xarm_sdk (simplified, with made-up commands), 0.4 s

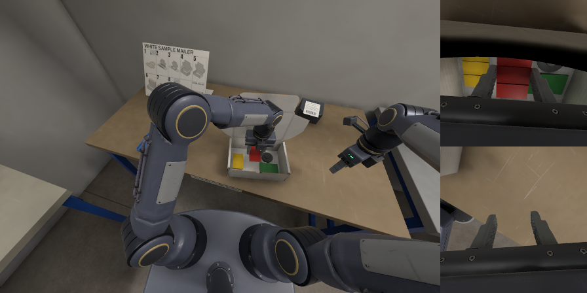R 327 -390 151, 0 0 -100, 50 -87 0, 50. L 420 -114 63, 0 0 -100, 0 -100 0, 49. Base. Head 6 54. Camera 44 5 613, 58 6 -81, 10 -99 0
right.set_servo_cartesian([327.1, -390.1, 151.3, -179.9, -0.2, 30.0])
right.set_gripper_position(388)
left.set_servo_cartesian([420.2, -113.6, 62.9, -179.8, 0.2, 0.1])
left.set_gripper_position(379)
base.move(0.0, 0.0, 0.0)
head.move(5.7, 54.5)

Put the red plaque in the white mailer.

right.set_servo_cartesian([327.1, -389.9, 151.4, -180.0, -0.2, 30.0])
left.set_servo_cartesian([421.3, -111.9, 16.4, -179.9, 0.1, 0.1])
left.set_gripper_position(487)
